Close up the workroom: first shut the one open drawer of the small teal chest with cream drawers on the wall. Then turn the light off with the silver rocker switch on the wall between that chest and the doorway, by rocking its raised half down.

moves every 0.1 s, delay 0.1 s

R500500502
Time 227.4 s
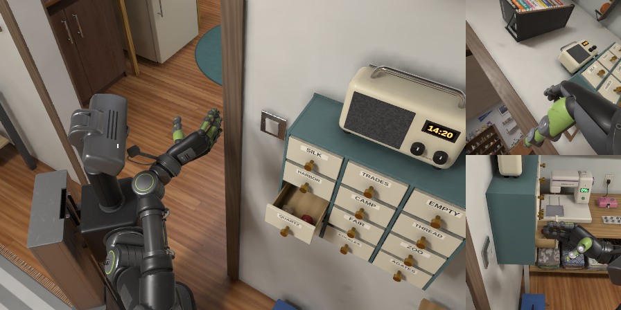C549 R477675436506491599594468491083t516498613i525600610m507602614r489602610l471598591e461715322

Rt506503501i500503499m500501500
Rt532522500i501508497m500508498r500503499
Rt551547488i502520488m499521491r498513494l497504498
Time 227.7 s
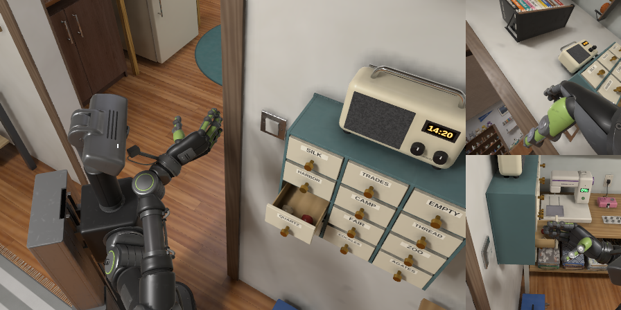C549 R477675436506490599594468491083t517498613i525601610m507602614r489602610l471598591e461715322

Rt546568470i503526481m499527486r496521487l494508495
Rt514575458i503524481m498525484r494526481l490513489
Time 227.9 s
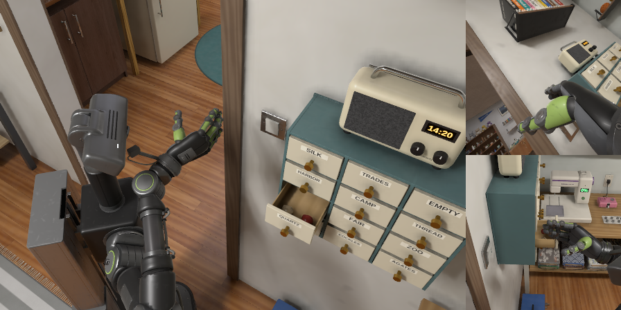C549 R477675436506491599594468491078t546515614i526608607m506611612r488605608l470598591e461715322

Rt490556465i502515486m499515489r495519484l490513487
Ri501504495m499508493r497511490l494506493
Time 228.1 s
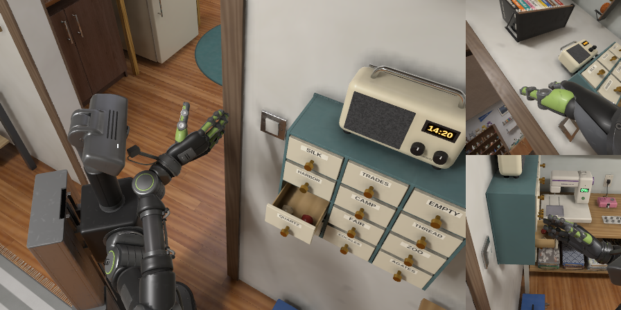C549 R477675436506491599594468491048t574562589i528624595m506629602r485620600l465604586e461715322

Rt489510495i501500500
Rt493499505i501494506m500479512r500493505
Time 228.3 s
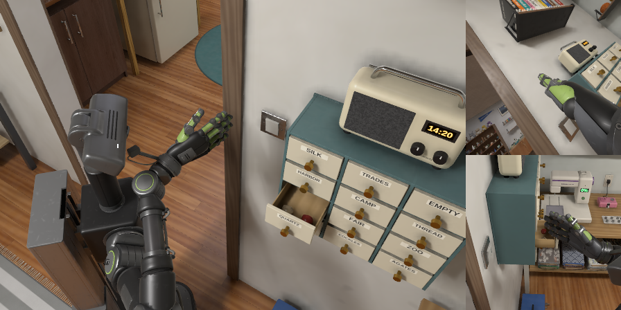C549 R477675436506491599594468491026t559591570i528629590m505636596r482629592l460611580e461715322

Rt492491512i501484513m500433510r502454516l502480512
Rt485485515i501480514m501414479r505421495l509447506
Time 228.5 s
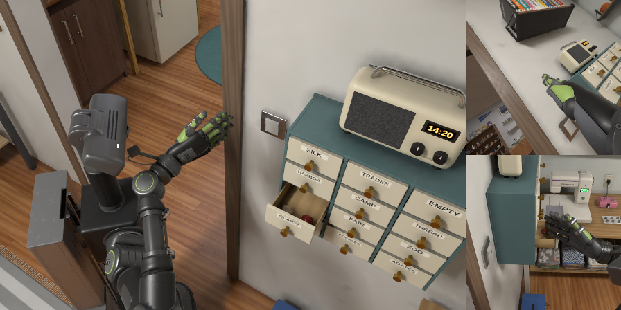C549 R477675436506491599594468491023t557591572i529628591m505632599r482628592l460609581e461715322

Rt479483512i502485510m501435456r505426462l513435481
Rt483488506i501491505m501472459r505458451l510453464
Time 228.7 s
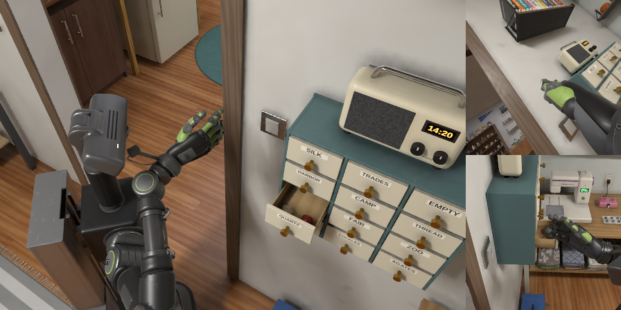C549 R477675436506491599594468491000t548581583i530613603m505559596r483567602l466574594e461715322

Ri500493503r502490467l506483466
Rt497496501m500499494l503499483
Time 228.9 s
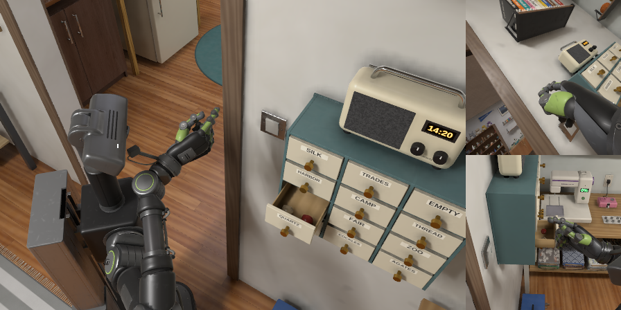C549 R477675436506491599594468491000t537574587i531609605m506547571r488544570l471543571e461715322

Rt498499499m500500495r500500496
R503501497499500502500m500501496
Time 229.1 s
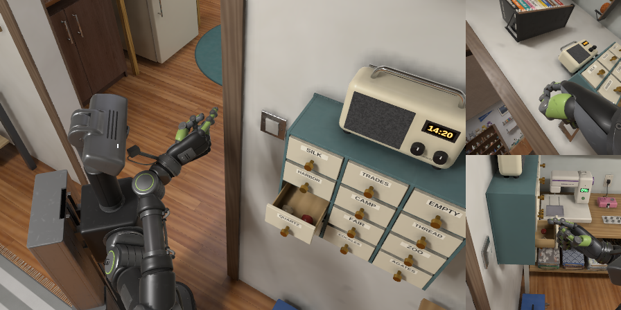C549 R477675436506491599594468491000t534572587i530604607m506546565r488544558l473542555e461715322

R508503489499501506500t499500500
R515506480498502511500t500499501l500500499
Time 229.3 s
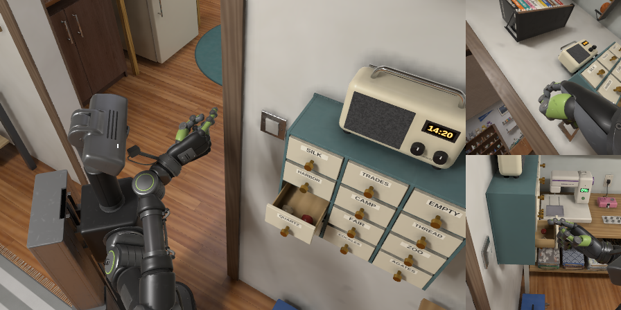C549 R478675435506491599595470491000t533572586i530604607m506547562r488543557l473542554e460716321

R521511473498503515500
R522516469498503518500
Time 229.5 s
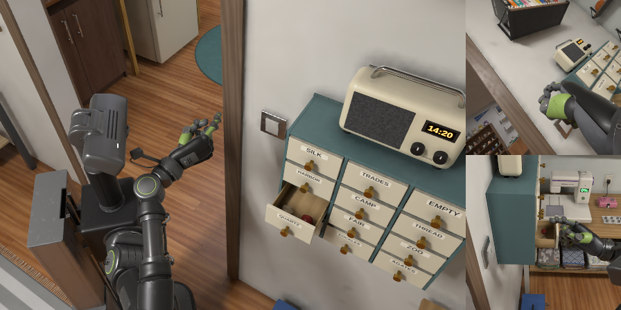C549 R480676432508492599596476490000t533571587i530604607m506547562r488543557l473542554e459718319

R521520468498503519500
R519523469498503518500
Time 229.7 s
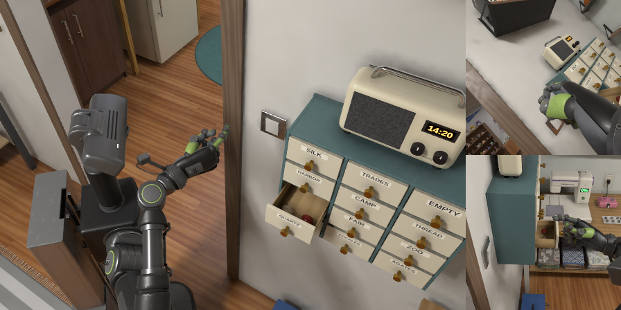C549 R486680423512495599599491488000t533571587i530604607m506547562r488543557l473542554e454726314

R518525470498503518500
R517529470498504518500
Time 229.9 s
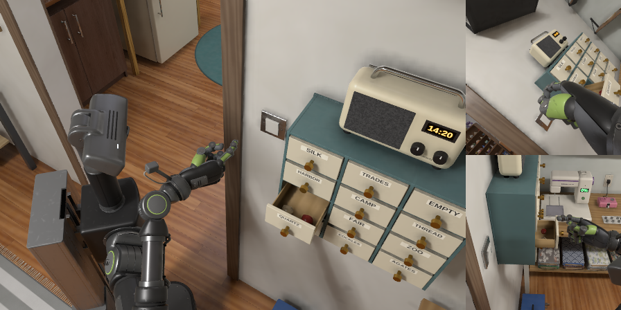C549 R489684418513497599599500487000t533571587i530604607m506547562r488543557l473542553e453729313

R516531469498504518500
R516534469498503518500
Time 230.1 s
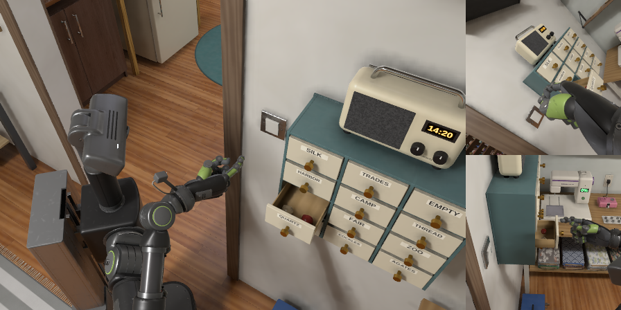C549 R494692410517500599597516483000t533571587i530604607m506547562r488543557l473542553e447738310

R516536469498503518500
R517540471498503518500
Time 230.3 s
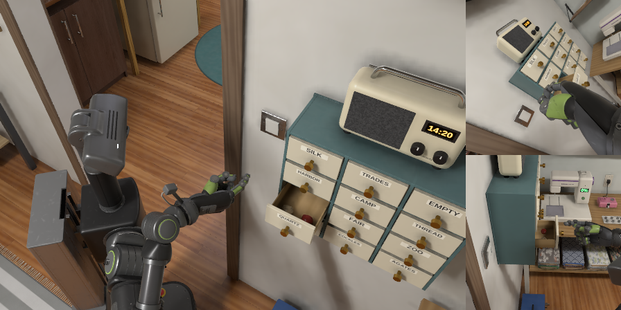C549 R496697405518502598595525482000t533571587i530604607m506547562r488543557l473542553e445741309

R517542472498503518500
R517542478498503516500
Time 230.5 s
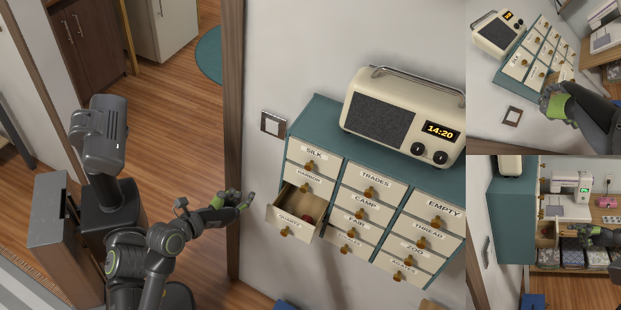C549 R500707397520506598590539479000t533571587i530604607m506547562r488543557l473542553e439750308

R518540484498504514500
R518532495498503512500
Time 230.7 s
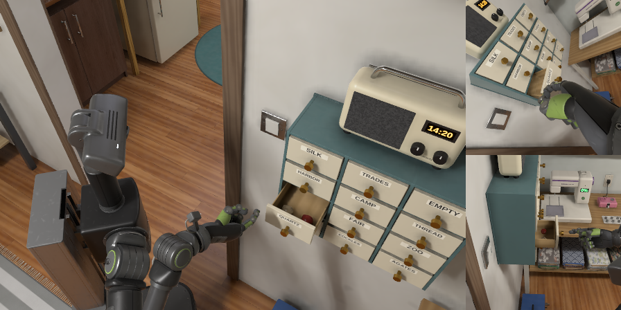C549 R504716392521509597584549477000t533571587i530604607m506547562r488543557l473542553e436753309

R517521505498503509500
R512510509498502505500
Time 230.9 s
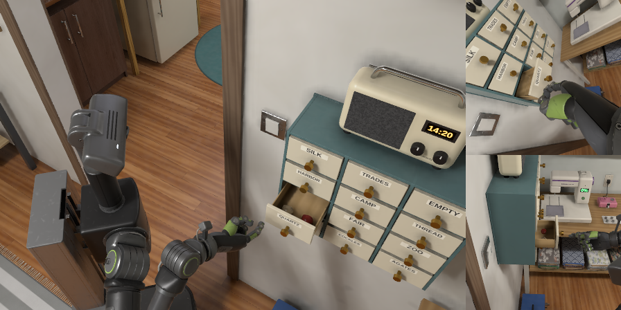C549 R506721391522512597581554475000t533571587i530604607m506547562r488543557l473542553e436753309

R506504507499501502500
hold
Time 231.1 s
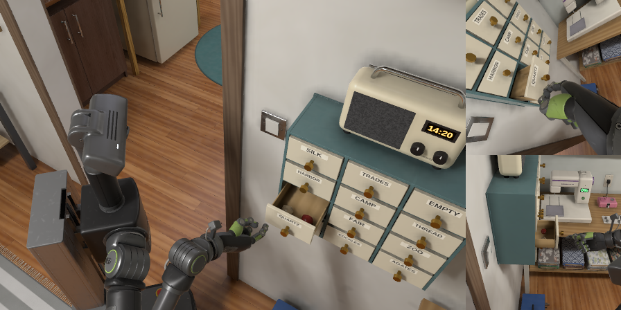C549 R509724393523514596578557474000t533571587i530604607m506547562r488543557l473542553e438751308

hold
hold
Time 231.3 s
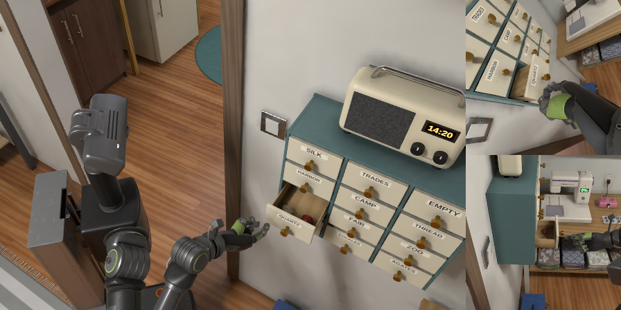C549 R510724393523514596578557474000t533571587i530604607m506547562r488543557l473542553e439750308

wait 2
R500498502
hold
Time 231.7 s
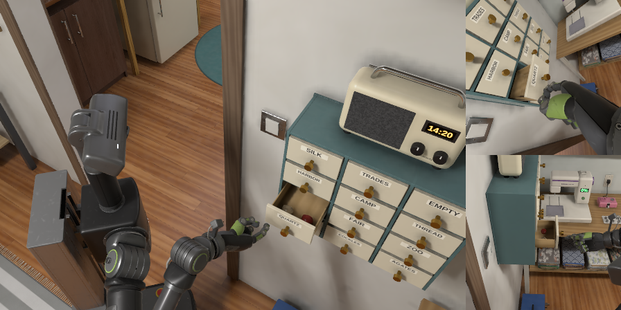C549 R510724393523514596578557474000t533571587i530604607m506547562r488543557l473542553e439750308

R500499502
hold
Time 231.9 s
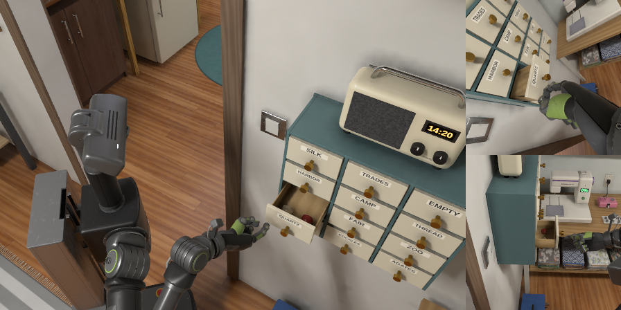C549 R510723394523514596578557474000t533571587i530604607m506547562r488543557l473542553e439750308

hold
R500500502
R503500507
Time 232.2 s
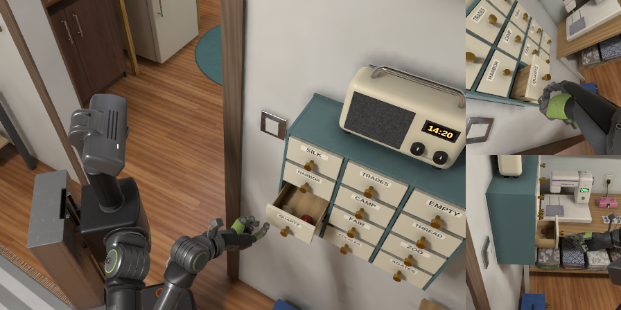C549 R510723394523514596578557474000t533571587i530604607m506547562r488543557l473542553e439750308

R507499513
R509499515
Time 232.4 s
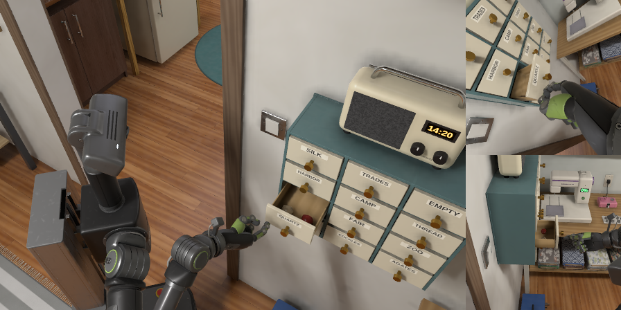C549 R511723396523514596578557474000t533571587i530604607m506547562r488543557l473542553e441748309

R509500515
R510500517
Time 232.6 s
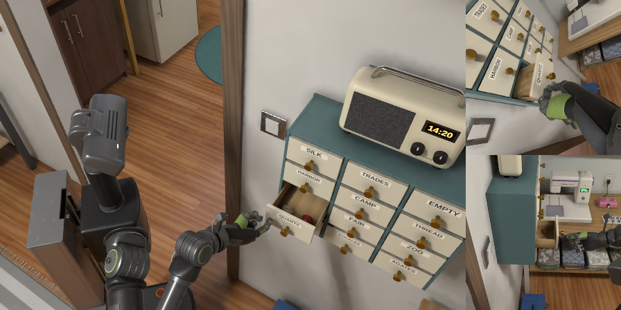C549 R513723398523514596578557474000t533571587i530604607m506547562r488543557l473542553e442746309

R511500520
R513500524
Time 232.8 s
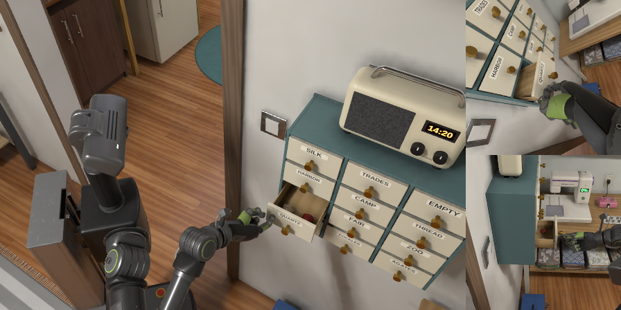C549 R514723401523514596578557473000t533571587i530604607m506547562r488543557l473542553e445744309

R515500526
R515500525
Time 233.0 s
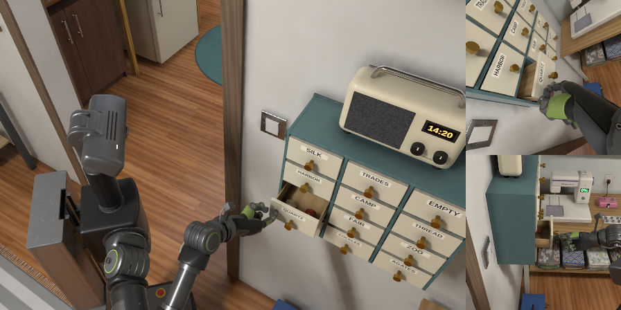C549 R518723407523514596578557473000t533571587i530604607m506547562r488543557l473542553e451738311

R514500524
R512500521i501499501
